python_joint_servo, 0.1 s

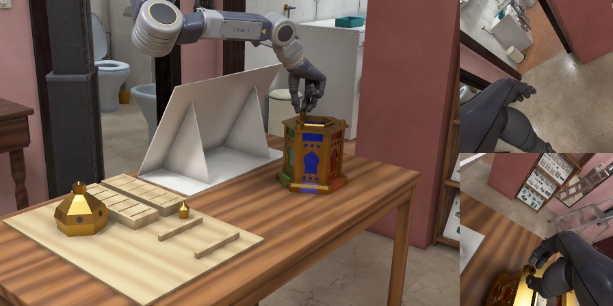R joints 63 47 -93 84 58 -49 -19, 511 -197 184, 0 -1 -100, 78 63 -1, 17, tips 14 31 124, 24 63 125, 6 63 125, -10 41 63, -21 40 57. L joints 79 20 -11 119 9 -102 -3, 244 548 355, 0 0 -100, -50 -86 0, 96, tips 15 12 123, 21 -106 124, 4 -106 125, -13 -107 122, -28 -104 102. Torso joints 792. Base. Camera 283 -1621 553, 3 94 -33, 100 -3 1
right.servo_j([1.097, 0.826, -1.615, 1.470, 1.017, -0.852, -0.329])
right.gripper.move(0.017)
right.move_thumb(0.014, 0.031, 0.124)
right.move_index(0.024, 0.063, 0.125)
right.move_middle(0.006, 0.063, 0.125)
right.move_ring(-0.010, 0.041, 0.063)
right.move_little(-0.021, 0.040, 0.057)
left.servo_j([1.383, 0.350, -0.192, 2.080, 0.151, -1.779, -0.057])
left.gripper.move(0.096)
left.move_thumb(0.015, 0.012, 0.123)
left.move_index(0.021, -0.106, 0.124)
left.move_middle(0.004, -0.106, 0.125)
left.move_ring(-0.013, -0.107, 0.122)
left.move_little(-0.028, -0.104, 0.102)
torso.move(0.792)
base.move(0.000, 0.000, 0.000)

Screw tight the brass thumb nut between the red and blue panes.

right.servo_j([0.983, 0.924, -1.563, 1.285, 1.436, -0.961, -0.913])
right.move_thumb(0.014, 0.031, 0.125)
right.move_middle(0.007, 0.063, 0.125)
right.move_ring(-0.010, 0.040, 0.065)
right.move_little(-0.021, 0.040, 0.059)
